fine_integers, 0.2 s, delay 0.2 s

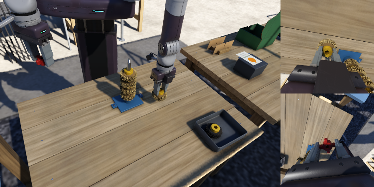R 393 -83 1051, 0 0 -100, -47 -88 0, 49. L 313 344 844, 1 1 -100, 48 -88 0, 33. Base. Camera 900 192 1414, -70 7 -71, 3 100 7
39311,-8308,105082,-30472,7572,47,4888,31263,34356,84389,-30381,-7757,-164,3250,0,0,0

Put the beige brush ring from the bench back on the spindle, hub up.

39280,-8355,105105,-30454,7567,33,3989,31100,32519,94089,-30407,-7750,-75,2352,-22,0,0
